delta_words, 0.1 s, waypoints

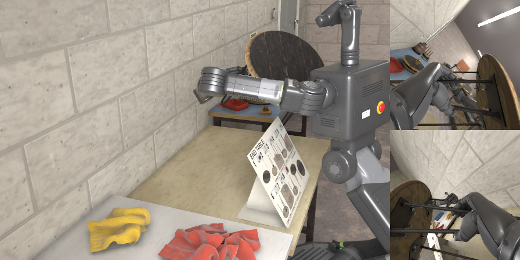R 382 438 1890, -17 2 -99, -96 -22 16, 32, tips -6 9 120, 20 55 121, 4 58 121, -12 66 122, -26 102 103. L 210 419 1723, 99 -14 -6, -3 25 -97, 44, tips -15 4 118, 21 -55 122, 5 -55 121, -12 -58 120, -22 -90 105. Base. Camera 818, -2 37 93, 100 4 0

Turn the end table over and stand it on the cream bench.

R down 41 near 24 tipnear 13 cw 1 tipright 14 close 15t523544493i500496498m500500500r500500500l497495502 L right 6 down 40 near 15 tipnear 16 tipright 13 close 15t531438493i499511495m500500499r500503499l494513504 B500500500
